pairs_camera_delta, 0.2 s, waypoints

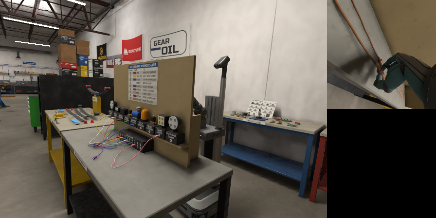R 27 270 1470, -22 84 51, -90 3 -44, 4, tips 15 27 90, 15 50 91, 5 38 52. Base. Camera 1383, 4 -99 -15

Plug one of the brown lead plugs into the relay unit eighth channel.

position x=-4 y=-57 z=-19 rotation rx=+6.7 ry=-2.2 rz=+3.1 grip=-4 thumb thumb_x=+0 thumb_y=+5 thumb_z=-2 index index_x=+1 index_y=-6 index_z=-3 middle middle_x=+0 middle_y=+0 middle_z=+0 | base forward=+0 left=+0 turn_left=+0.0
